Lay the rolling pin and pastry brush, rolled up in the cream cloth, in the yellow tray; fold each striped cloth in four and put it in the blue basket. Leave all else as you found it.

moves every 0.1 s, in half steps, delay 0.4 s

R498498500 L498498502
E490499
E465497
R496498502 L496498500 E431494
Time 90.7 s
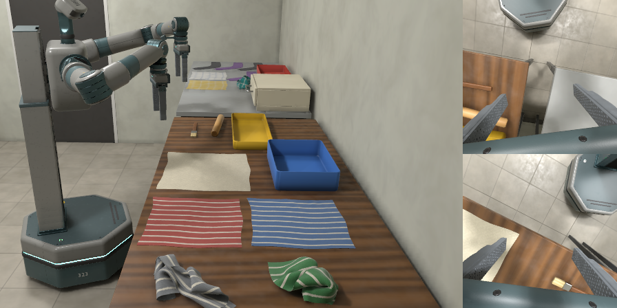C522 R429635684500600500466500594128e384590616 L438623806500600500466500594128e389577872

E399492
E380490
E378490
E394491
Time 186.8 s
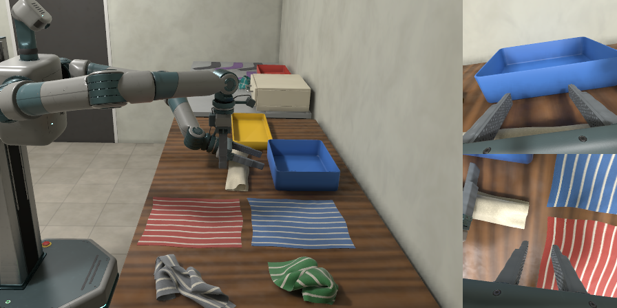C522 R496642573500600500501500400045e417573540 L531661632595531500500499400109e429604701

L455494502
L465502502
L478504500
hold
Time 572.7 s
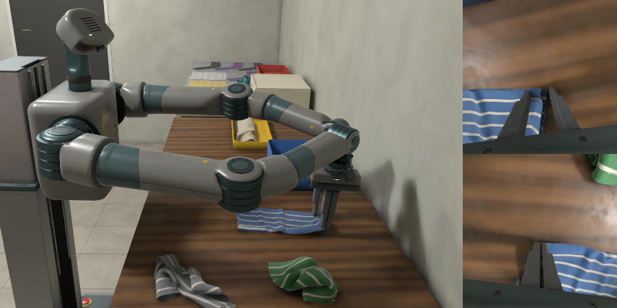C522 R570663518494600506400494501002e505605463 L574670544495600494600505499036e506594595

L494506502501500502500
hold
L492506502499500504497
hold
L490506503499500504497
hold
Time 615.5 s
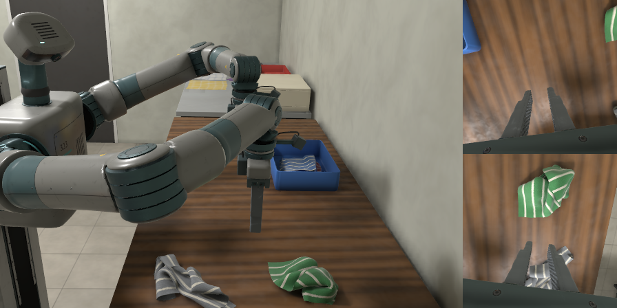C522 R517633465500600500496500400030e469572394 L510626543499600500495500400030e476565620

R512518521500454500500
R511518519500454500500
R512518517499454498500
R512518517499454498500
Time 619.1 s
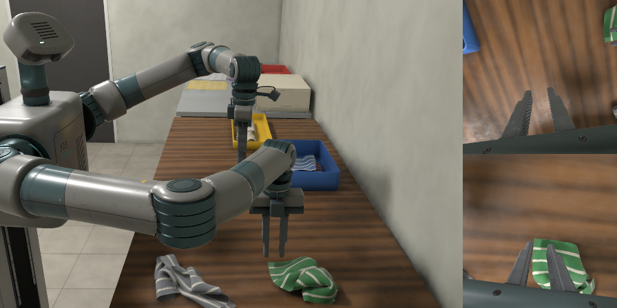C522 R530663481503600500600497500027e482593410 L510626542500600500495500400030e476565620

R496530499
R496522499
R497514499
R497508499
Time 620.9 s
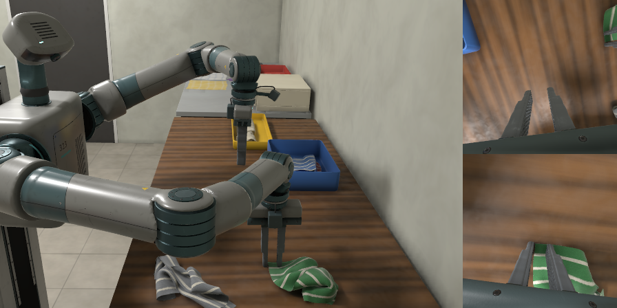C522 R530671481503600500600497500024e482597409 L510626542500600500495500400030e476565620

R497506499
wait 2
R497506499501500502497
hold
R496506499501500502497
hold
R496508499500500500497
hold
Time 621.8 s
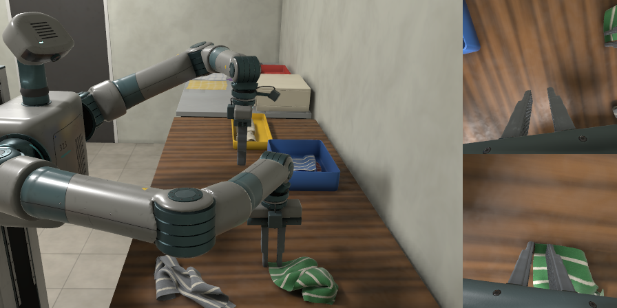C522 R530671481503600500600497500021e482597409 L510626542500600500495500400030e476565620

R496506499498500501497
hold
R496506499499500503497
R496508499
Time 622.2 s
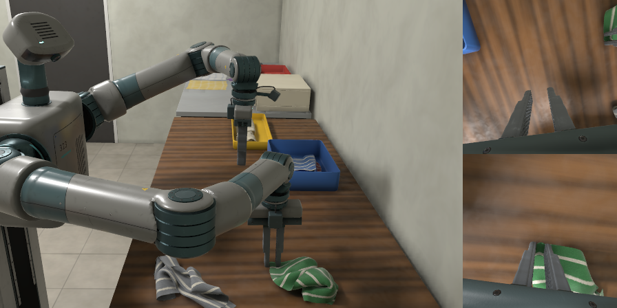C522 R530671481503600500600497500016e482597409 L510626542500600500495500400030e476565620

R496508499501500502497
hold
R496508499501500502497
hold
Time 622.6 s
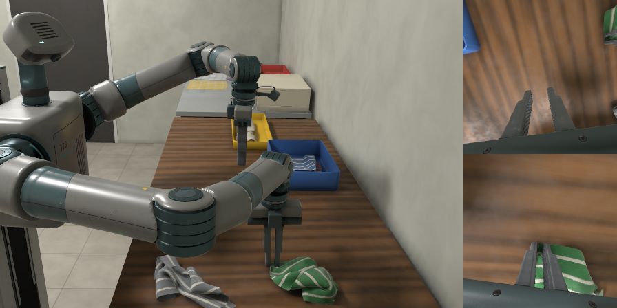C522 R530671481503600500600497500011e482597409 L510626542500600500495500400030e476565620

hold
hold
hold
R496506499
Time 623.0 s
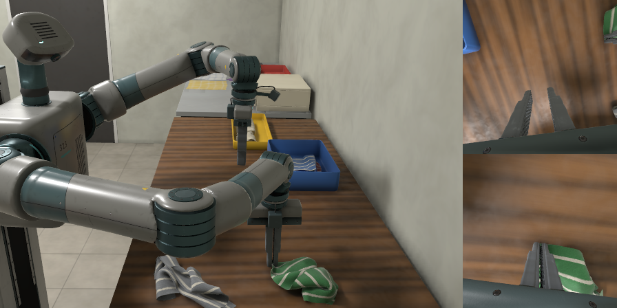C522 R530671481503600500600497500003e482597409 L510626542500600500495500400030e476565620

hold
R496508499
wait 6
R497506499
hold
hold
R497506499500500500497
hold
hold
hold
hold
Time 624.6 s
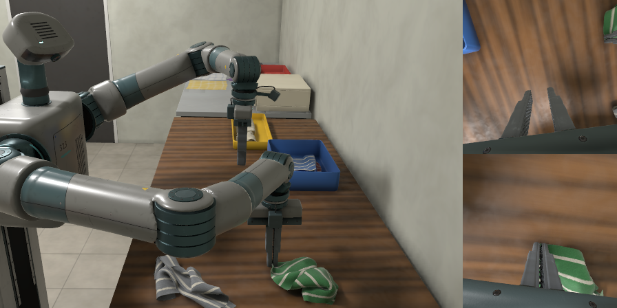C522 R530671481503600500600497500003e482597409 L510626542500600500495500400030e476565620

R499482498
R501464496499502504500
R504432494499504504500
R506408494499508504500
R510392492499512504500
R514388491499518504500
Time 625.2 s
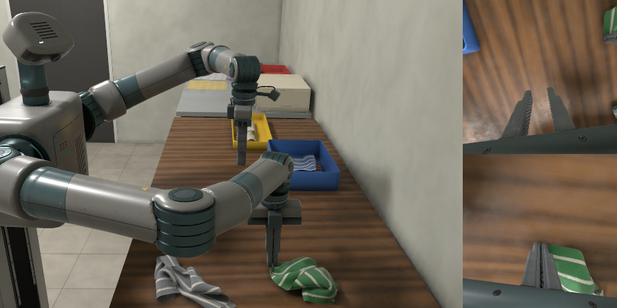C522 R530670481503600500600497500002e482596409 L510626542500600500495500400030e476565620

R518388492499524503500
R520388491500528500500
R521388493500532500500
R521388493500532500500
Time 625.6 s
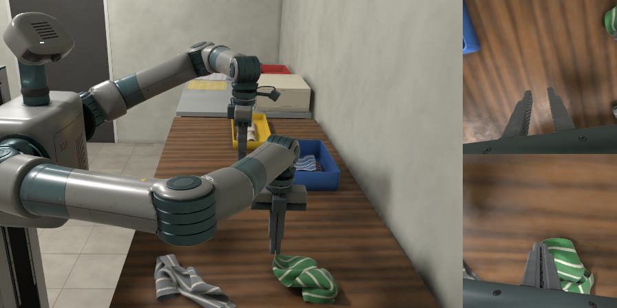C522 R531655480500600500600500495002e482588411 L510626542500600500495500400030e476565620

R518388496500532500500
R516388498499532498500
R510388505501534496500
R505388513502536493500
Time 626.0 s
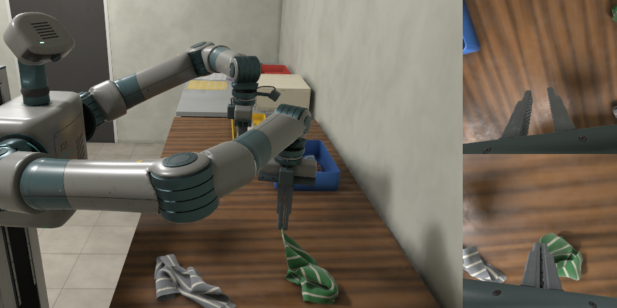C522 R535637478499600500598501479002e481579414 L510626542500600500495500400030e476565620

R498388520502538493500
R498388524501538491500e483430536
R497388527501538491500e477416542
R495388527503538490500e472412542
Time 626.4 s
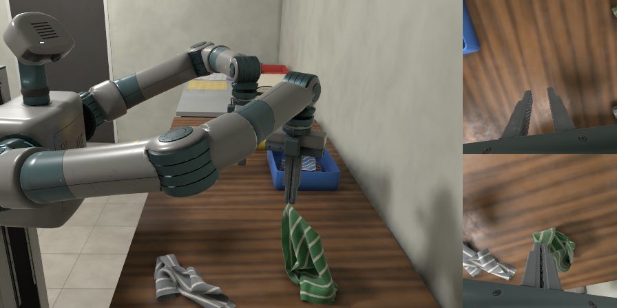C522 R538619478500600500592500461002e480569418 L510626542500600500495500400030e476565620

R495388527503538490500
R494388525503538490500
R496390525503536490500
R496392525503536490500e474436560
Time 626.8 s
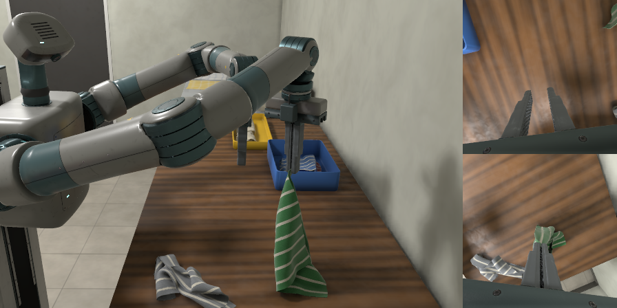C522 R538601482505600501581496442002e477555424 L510626542499600500495500400030e476565620

R495406523502532493500e470438559
R495424517502526493500e475448551
R495452510501516496500
R497476503
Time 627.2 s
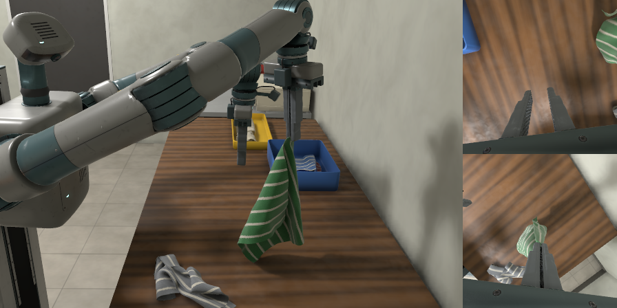C522 R538583487510599501567494426002e472544432 L510626542500600500495500400030e476565620

hold
hold
hold
hold
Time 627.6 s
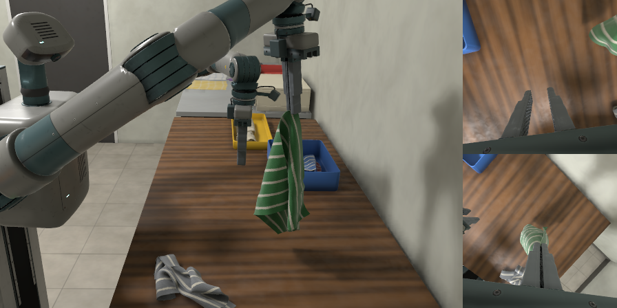C522 R537571490514599500556492417002e469537438 L510626542500600500495500400030e476565620

hold
hold
R497498497
hold
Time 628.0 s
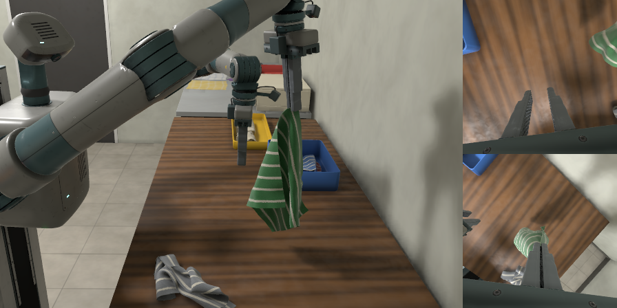C522 R537571490514599500556492417002e469537438 L510626542499600500495500400030e476565620

hold
hold
hold
hold
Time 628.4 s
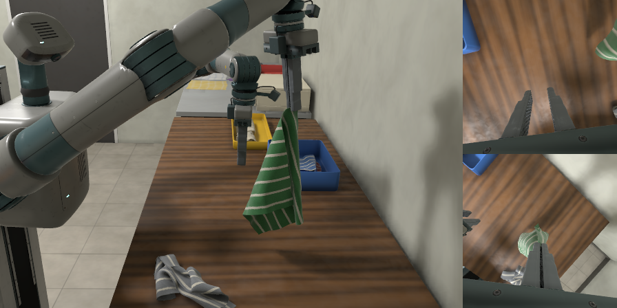C522 R537571490514599500556492417002e469537438 L510626542500600500495500400030e476565620

hold
hold
hold
hold
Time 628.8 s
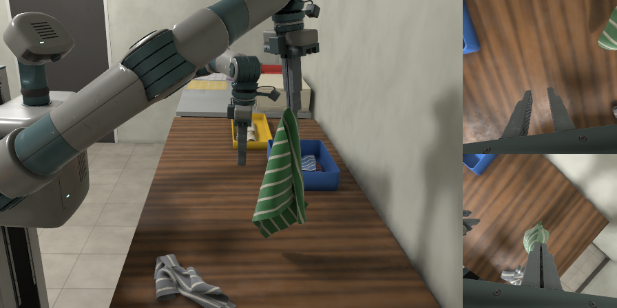C522 R537571490514599500556492417002e469537438 L510626542500600500495500400030e476565620

hold
hold
hold
hold
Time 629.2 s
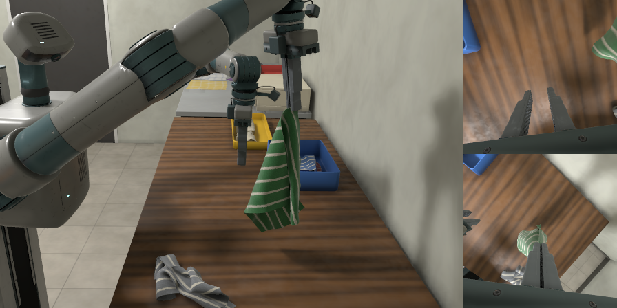C522 R537571490514599500556492417002e469537438 L510626542500600500495500400030e476565620

hold
hold
hold
hold
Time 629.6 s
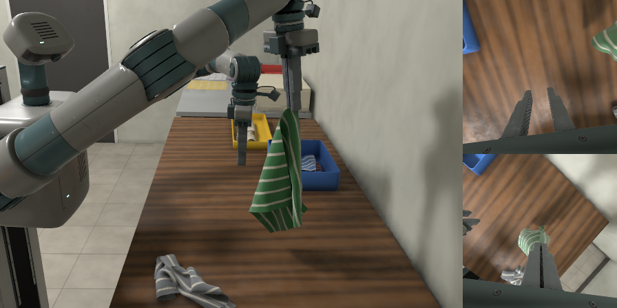C522 R537571490514599500556492417002e469537438 L510626542500600500495500400030e476565620

hold
hold
hold
hold
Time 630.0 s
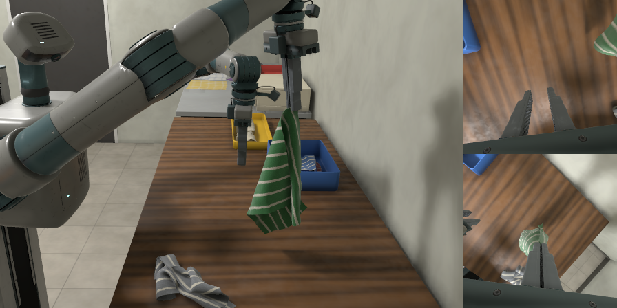C522 R537571490514599500556492417002e469537438 L510626542500600500495500400030e476565620

hold
hold
hold
hold
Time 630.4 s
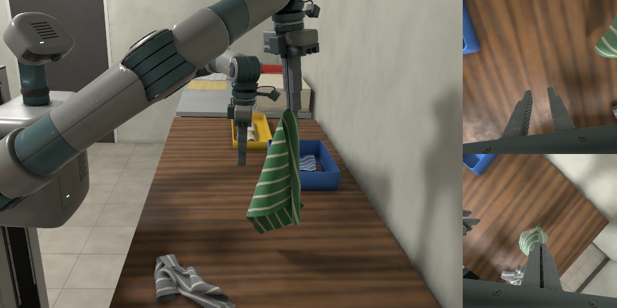C522 R537571490514599500556492417002e469537438 L510626542500600500495500400030e476565620

hold
hold
hold
hold
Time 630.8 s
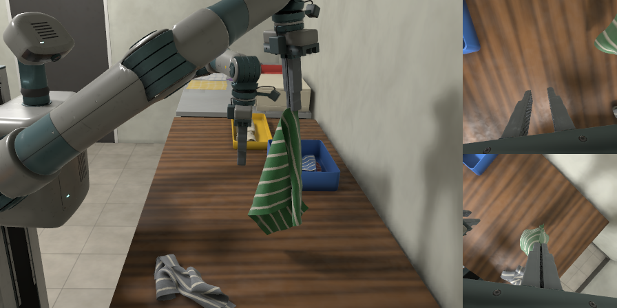C522 R537571490514599500556492417002e469537438 L510626542500600500495500400030e476565620

hold
hold
hold
hold
